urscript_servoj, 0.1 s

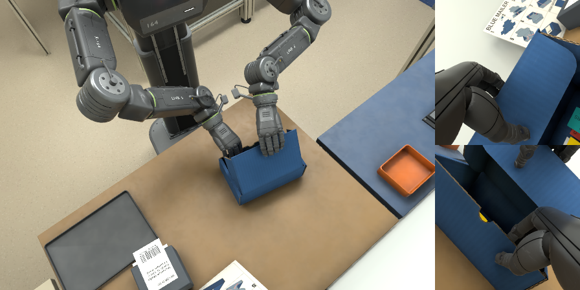R joints 89 13 -133 109 8 -70 126, 498 7 55, 33 8 -94, 92 20 34, 0, tips 13 32 104, 17 43 105, 3 41 104, -11 38 102, -23 40 91. L joints 51 38 -66 113 15 -60 44, 567 64 160, 40 -2 -92, -81 46 -36, 38, tips 13 -6 105, 18 -59 105, 3 -54 104, -10 -52 102, -23 -54 92. Torso joints 800. Base. Camera 891 -197 938, -45 17 -88, 45 89 -6
servoj([1.5490, 0.2197, -2.3230, 1.8970, 0.1466, -1.2219, 2.1929]) # right
rq_move(255) # right
set_thumb([0.013, 0.032, 0.104]) # right
set_index([0.017, 0.043, 0.105]) # right
set_middle([0.003, 0.041, 0.104]) # right
set_ring([-0.011, 0.038, 0.102]) # right
set_little([-0.023, 0.040, 0.091]) # right
servoj([0.8930, 0.6570, -1.1508, 1.9639, 0.2680, -1.0432, 0.7737]) # left
rq_move(136) # left
set_thumb([0.013, -0.006, 0.105]) # left
set_index([0.018, -0.059, 0.105]) # left
set_middle([0.003, -0.054, 0.104]) # left
set_ring([-0.010, -0.052, 0.102]) # left
set_little([-0.023, -0.054, 0.092]) # left
set_torso([0.800])
set_base([0.000, 0.000, 0.0000])

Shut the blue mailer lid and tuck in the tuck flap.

servoj([1.5495, 0.2201, -2.3239, 1.8987, 0.1443, -1.2237, 2.1930]) # right
set_thumb([0.012, 0.055, 0.093]) # right
set_index([0.016, 0.022, 0.092]) # right
set_middle([0.004, 0.037, 0.102]) # right
set_ring([-0.009, 0.035, 0.100]) # right
servoj([0.8915, 0.6588, -1.1523, 1.9628, 0.2661, -1.0403, 0.7719]) # left
rq_move(208) # left
set_thumb([0.012, -0.020, 0.104]) # left
set_index([0.018, -0.044, 0.102]) # left
set_middle([0.003, -0.049, 0.103]) # left
set_ring([-0.010, -0.050, 0.102]) # left
set_little([-0.023, -0.051, 0.092]) # left
set_base([0.000, 0.000, -0.0001])
